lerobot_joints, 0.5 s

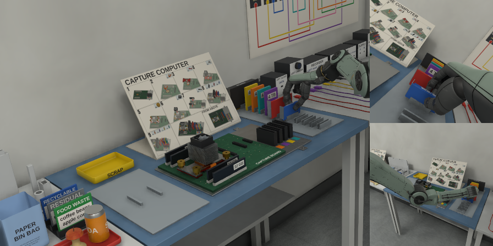R joints 42 37 53 48 -57 -56, 728 -362 859, 32 12 -94, 95 0 32, 12, tips 19 40 148, 31 71 150, 8 71 149, -13 48 74. Torso joints 658. Base. Camera -389 1007 1493, 74 -56 -36, -63 -76 -11
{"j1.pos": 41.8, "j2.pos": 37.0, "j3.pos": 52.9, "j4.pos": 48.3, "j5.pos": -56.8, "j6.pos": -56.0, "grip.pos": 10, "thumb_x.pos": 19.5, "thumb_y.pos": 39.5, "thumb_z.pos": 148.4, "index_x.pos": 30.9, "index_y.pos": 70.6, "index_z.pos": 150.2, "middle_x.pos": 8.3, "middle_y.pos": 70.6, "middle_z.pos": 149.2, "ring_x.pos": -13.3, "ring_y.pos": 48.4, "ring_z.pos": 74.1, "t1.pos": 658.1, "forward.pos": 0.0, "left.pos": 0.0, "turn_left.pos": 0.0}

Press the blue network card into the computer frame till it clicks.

{"j1.pos": 40.9, "j2.pos": 37.1, "j3.pos": 57.2, "j4.pos": 42.7, "j5.pos": -60.1, "j6.pos": -49.0, "grip.pos": 0, "thumb_x.pos": 21.3, "thumb_y.pos": 54.1, "thumb_z.pos": 144.3, "index_x.pos": 29.8, "index_y.pos": 63.2, "index_z.pos": 148.1, "middle_x.pos": 7.9, "middle_y.pos": 64.9, "middle_z.pos": 146.6, "ring_x.pos": -13.3, "ring_y.pos": 49.7, "ring_z.pos": 69.3, "t1.pos": 658.1, "forward.pos": -0.1, "left.pos": 0.0, "turn_left.pos": 0.0}
